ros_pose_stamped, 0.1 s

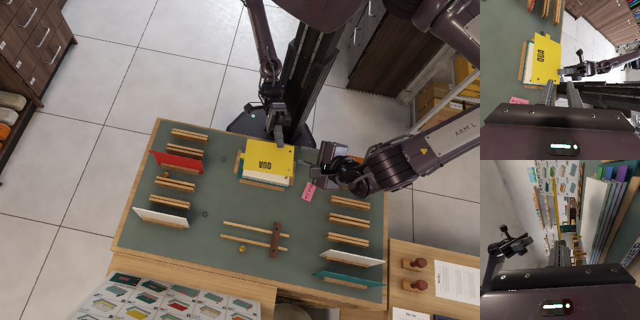R 313 162 91, 71 70 5, 6 2 -100, 0. L 355 254 210, -16 -69 -71, -71 -42 57, 26. Base. Camera 770 323 988, -34 -22 -91, -65 76 6
right_pose: {position: {x: 0.3130, y: 0.1621, z: 0.0912}, orientation: {x: -0.639, y: 0.255, z: -0.288, w: 0.666}}
right_gripper: {position: 0.0003}
left_pose: {position: {x: 0.3551, y: 0.2541, z: 0.2095}, orientation: {x: 0.839, y: -0.389, z: 0.076, w: 0.374}}
left_gripper: {position: 0.0256}
base: {forward: 0.0000, left: 0.0000, turn_left: 0.000}

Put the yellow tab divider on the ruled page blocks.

right_pose: {position: {x: 0.3106, y: 0.1680, z: 0.0841}, orientation: {x: -0.644, y: 0.286, z: -0.291, w: 0.647}}
right_gripper: {position: 0.0000}
left_pose: {position: {x: 0.3549, y: 0.2563, z: 0.2082}, orientation: {x: 0.841, y: -0.409, z: 0.066, w: 0.349}}
base: {forward: 0.0000, left: -0.0001, turn_left: 0.000}
